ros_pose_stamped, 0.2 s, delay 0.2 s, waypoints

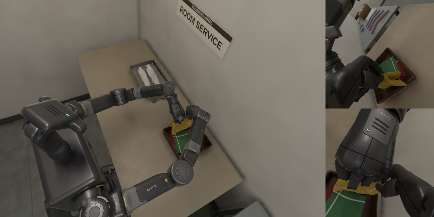R 654 -9 985, 10 -1 -99, 42 91 3, 0, tips 17 44 122, 22 58 126, 3 58 125, -13 53 122, -28 55 109. L 567 20 989, 19 -2 -98, 17 98 1, 0, tips 16 -44 122, 21 -57 125, 5 -57 124, -13 -53 121, -27 -55 109. Base. Camera 152 -334 1875, 37 43 -82, 83 -55 8
right_pose: {position: {x: 0.6544, y: -0.0088, z: 0.9854}, orientation: {x: 0.217, y: 0.975, z: 0.004, w: 0.052}}
right_gripper: {position: 0.0000}
right_thumb: {thumb_x: 0.0167, thumb_y: 0.0437, thumb_z: 0.1222}
right_index: {index_x: 0.0219, index_y: 0.0583, index_z: 0.1255}
right_middle: {middle_x: 0.0033, middle_y: 0.0576, middle_z: 0.1248}
right_ring: {ring_x: -0.0127, ring_y: 0.0527, ring_z: 0.1217}
right_little: {little_x: -0.0280, little_y: 0.0545, little_z: 0.1094}
left_pose: {position: {x: 0.5667, y: 0.0195, z: 0.9892}, orientation: {x: 0.087, y: 0.992, z: -0.004, w: 0.097}}
left_gripper: {position: 0.0000}
left_thumb: {thumb_x: 0.0158, thumb_y: -0.0436, thumb_z: 0.1222}
left_index: {index_x: 0.0213, index_y: -0.0570, index_z: 0.1248}
left_middle: {middle_x: 0.0046, middle_y: -0.0569, middle_z: 0.1242}
left_ring: {ring_x: -0.0129, ring_y: -0.0527, ring_z: 0.1214}
left_little: {little_x: -0.0271, little_y: -0.0545, little_z: 0.1093}
base: {forward: 0.0000, left: 0.0000, turn_left: 0.000}

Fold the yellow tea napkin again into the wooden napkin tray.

right_pose: {position: {x: 0.6526, y: -0.0117, z: 0.9755}, orientation: {x: 0.214, y: 0.975, z: 0.006, w: 0.051}}
right_thumb: {thumb_x: 0.0191, thumb_y: 0.0688, thumb_z: 0.1091}
right_index: {index_x: 0.0201, index_y: 0.0407, index_z: 0.1184}
right_middle: {middle_x: 0.0045, middle_y: 0.0504, middle_z: 0.1212}
right_ring: {ring_x: -0.0125, ring_y: 0.0540, ring_z: 0.1214}
right_little: {little_x: -0.0279, little_y: 0.0559, little_z: 0.1094}
left_pose: {position: {x: 0.5647, y: 0.0167, z: 0.9792}, orientation: {x: 0.086, y: 0.991, z: -0.005, w: 0.099}}
left_thumb: {thumb_x: 0.0185, thumb_y: -0.0670, thumb_z: 0.1101}
left_index: {index_x: 0.0197, index_y: -0.0411, index_z: 0.1183}
left_middle: {middle_x: 0.0048, middle_y: -0.0498, middle_z: 0.1211}
left_ring: {ring_x: -0.0129, ring_y: -0.0525, ring_z: 0.1213}
left_little: {little_x: -0.0272, little_y: -0.0549, little_z: 0.1093}
base: {forward: -0.0006, left: 0.0001, turn_left: 0.000}
